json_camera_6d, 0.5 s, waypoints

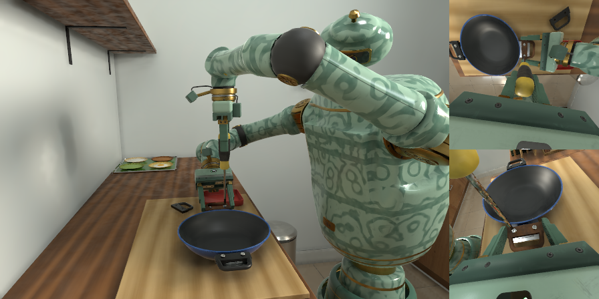R -20 158 832, 14 71 -69, -99 5 -15, 71. L 1 -11 795, 3 98 21, 10 -21 97, 29. Base. Camera 384, -1 -98 -19
{"right": {"position": [-0.020, 0.158, 0.832], "rotation": [0.073, -0.698, -0.713, -0.988, 0.049, -0.150], "gripper": 0.071}, "left": {"position": [0.001, -0.011, 0.795], "rotation": [-0.995, 0.004, 0.103, 0.100, -0.211, 0.972], "gripper": 0.029}, "base": [0.000, 0.000, 0.000]}

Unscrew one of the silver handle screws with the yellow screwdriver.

{"right": {"position": [-0.020, 0.158, 0.832], "rotation": [0.074, -0.698, -0.713, -0.988, 0.048, -0.150], "gripper": 0.061}, "left": {"position": [-0.002, -0.010, 0.791], "rotation": [-0.319, -0.191, 0.928, 0.948, -0.087, 0.308], "gripper": 0.000}, "base": [0.000, 0.000, 0.001]}
